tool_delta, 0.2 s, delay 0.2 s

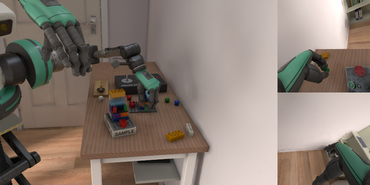R -148 152 462, 0 100 0, 85 0 -53, 96, tips 15 -12 123, 21 106 124, 4 106 125, -13 107 122, -28 104 102. L 46 432 801, 0 100 -1, -76 1 65, 8, tips 15 -36 124, 24 -60 125, 7 -57 126, -10 -43 56, -22 -42 51. Base. Camera 537, 2 43 90, 100 -4 0

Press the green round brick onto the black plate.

R499500500 L431562487499500534492t500488496i499505498m500506498r500500500l501500500 B500500500
